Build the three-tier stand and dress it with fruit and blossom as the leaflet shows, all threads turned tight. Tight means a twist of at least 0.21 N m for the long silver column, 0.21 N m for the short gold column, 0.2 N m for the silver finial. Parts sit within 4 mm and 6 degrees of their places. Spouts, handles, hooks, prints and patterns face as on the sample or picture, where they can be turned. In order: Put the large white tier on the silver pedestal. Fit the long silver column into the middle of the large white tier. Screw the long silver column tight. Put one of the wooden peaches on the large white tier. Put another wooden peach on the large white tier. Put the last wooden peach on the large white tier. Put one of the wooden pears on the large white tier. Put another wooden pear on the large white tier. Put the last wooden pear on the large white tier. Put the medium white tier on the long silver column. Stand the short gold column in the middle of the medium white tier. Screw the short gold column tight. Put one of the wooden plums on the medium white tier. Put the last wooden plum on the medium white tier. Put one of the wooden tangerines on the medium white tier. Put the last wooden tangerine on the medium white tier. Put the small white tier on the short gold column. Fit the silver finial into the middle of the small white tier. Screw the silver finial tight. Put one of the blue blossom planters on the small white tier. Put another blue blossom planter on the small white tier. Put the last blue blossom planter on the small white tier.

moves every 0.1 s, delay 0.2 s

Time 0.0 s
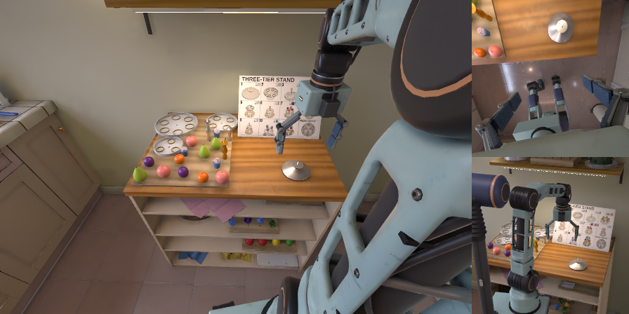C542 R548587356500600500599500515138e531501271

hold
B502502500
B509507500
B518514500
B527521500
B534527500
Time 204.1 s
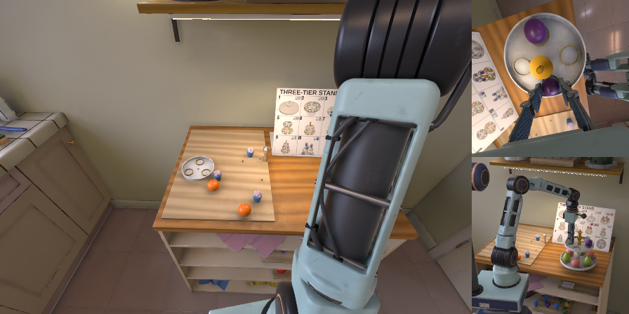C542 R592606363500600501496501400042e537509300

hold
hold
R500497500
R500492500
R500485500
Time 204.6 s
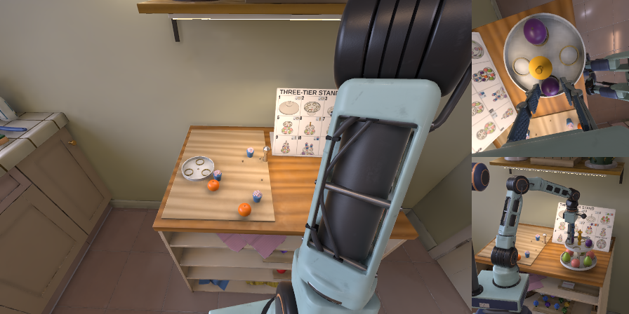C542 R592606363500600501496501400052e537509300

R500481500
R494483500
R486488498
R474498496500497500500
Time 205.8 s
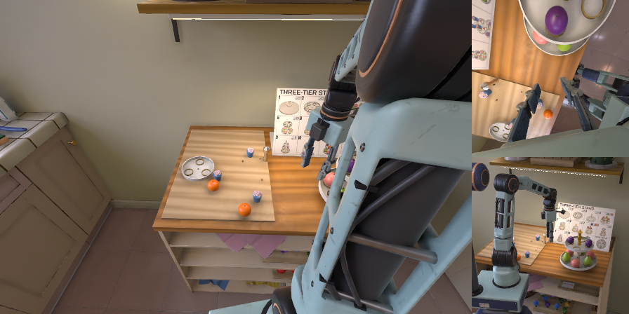C542 R557607357501600501557501418055e531503281

R450519490500458501500
R451519490500458500500
R451520490500459500500
R451521490499463500500
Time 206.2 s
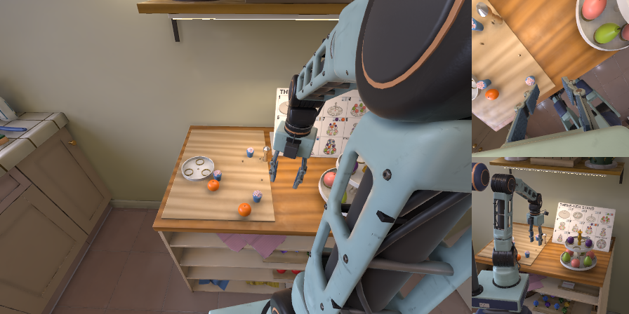C542 R536615353500600501594500467058e529502276

R453522490500468501500
R460523492500479501500
R469524493500489501500
R482520497
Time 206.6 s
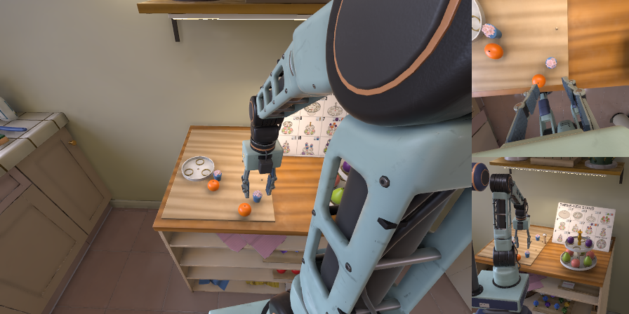C542 R516624349500600501598499519059e526502277

R492515498
R498507500
hold
hold
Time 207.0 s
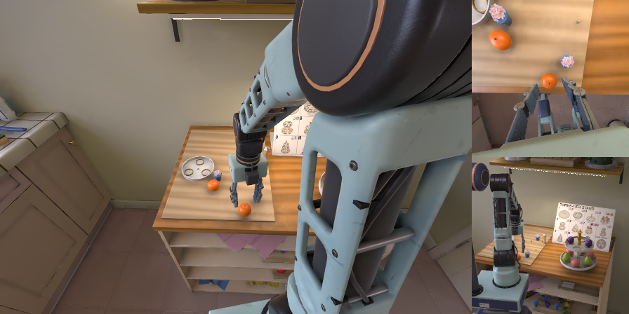C542 R509632347500600501597500524058e523504282

R500503500
R499508499
R499514499
R499518499
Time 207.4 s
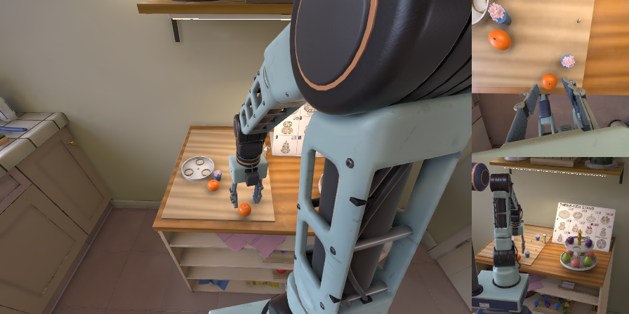C542 R509633347500600501597500524058e522504283

R500519499
R500517500
R500511500e493503508
R500505500
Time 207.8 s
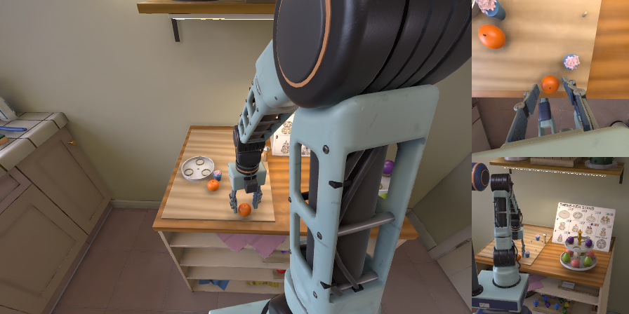C542 R508641347500600501597500524059e520505288

R500502500
R500501500
hold
R500500500500500500478
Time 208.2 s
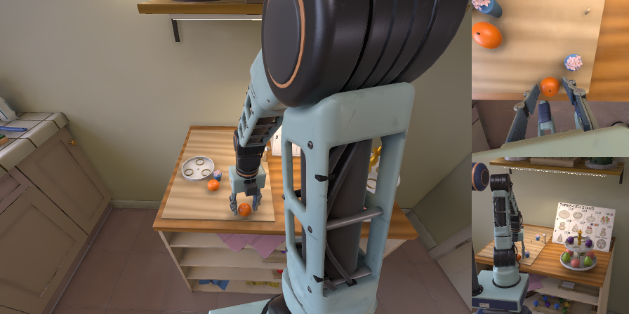C542 R508643347500600501597500524058e518506290

hold
hold
hold
hold
hold
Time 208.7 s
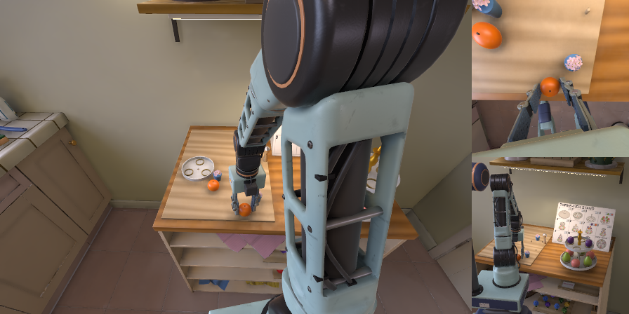C542 R508643347500600501597500524047e518506291

hold
R500500500500500500490
hold
hold
hold
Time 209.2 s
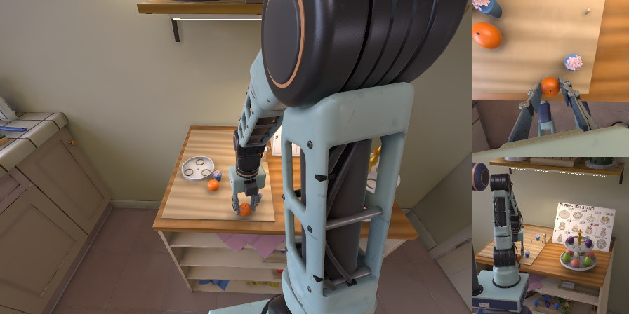C542 R508643347500600501597500524043e518506291

hold
R500496500
R500491499
R500485500
R501480500
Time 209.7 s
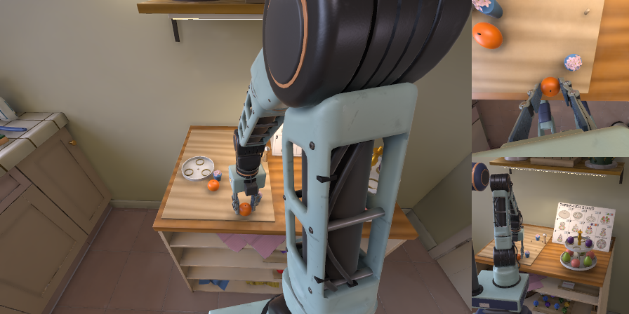C542 R508642347500600501597500524043e519506290

R506478502
R514478505
R526477509499501500500
R535476512
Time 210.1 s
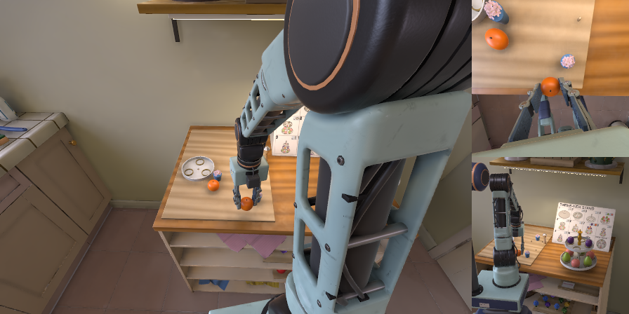C542 R510634347500600501597500524043e521504284

R541476515500503500500
R543476516500504500500
R544476515500505499500
R544476515500506499500
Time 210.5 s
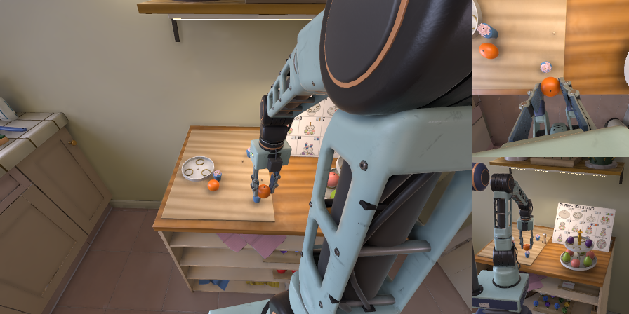C542 R525623353499600500598501521043e526503280

R544476515500506499500
R544477516500506499500
R545478516500506499500
R544479515500505500500
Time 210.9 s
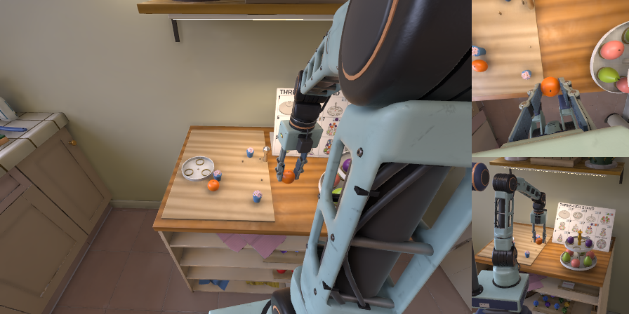C542 R545612359499600500599501513043e529503282

R546478516500505500500
R546479516500506499500
R546481514500506499500
R547483514501506499500
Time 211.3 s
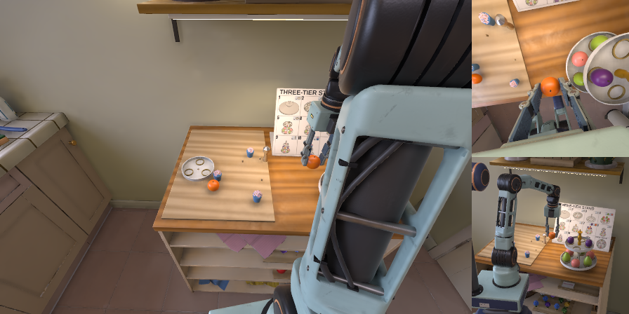C542 R564603366499600500600501505043e531505288

R549485513501506500500
R549487512500505500500
R549489511500504499500
R549492510501503499500
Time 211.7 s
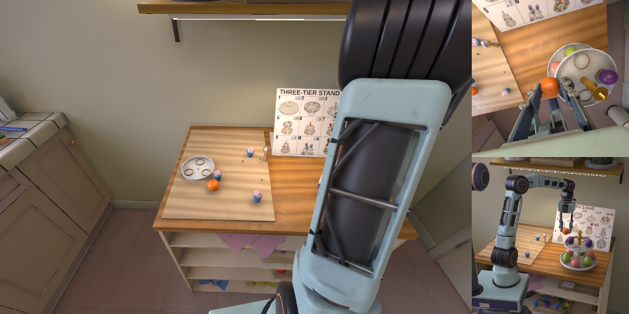C542 R585596372499600500600501496043e536509299

R541499507
R532505505
R518509503500501499500
R508510502
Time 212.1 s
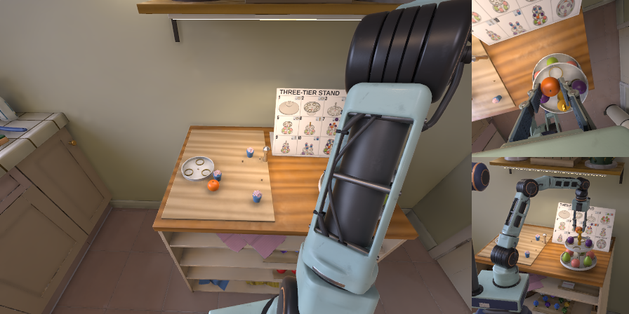C542 R604593375499600501600501492043e545516309

hold
R500502500
hold
hold
